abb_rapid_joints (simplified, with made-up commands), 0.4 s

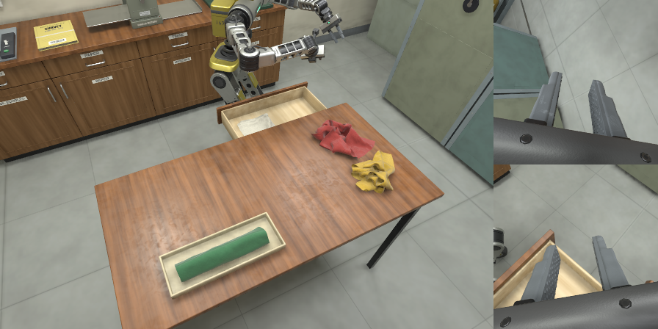R joints 93 65 -93 110 -59 51 -63, 449 -150 1008, 18 71 -68, 97 0 26, 37. L joints 55 47 -52 110 -130 63 -44, 555 149 973, 66 -34 -67, -71 0 -71, 31. Torso joints 392. Base. Camera 475 -1609 1845, -16 63 -76, 97 26 1
T_ROB_R: MoveAbsJ [93.1,65.4,-92.9,109.8,-59.4,51.1,-62.8], v10, fine, tool0;
T_ROB_R: g_MoveTo 36.7;
T_ROB_L: MoveAbsJ [55.3,46.8,-52.5,110.1,-129.9,63.4,-43.8], v10, fine, tool0;
T_ROB_L: g_MoveTo 30.8;
Set_torso [391.9];
Set_base [0.0,0.0,0.0];

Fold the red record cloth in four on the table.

Set_base [1.8,0.0,-0.9];
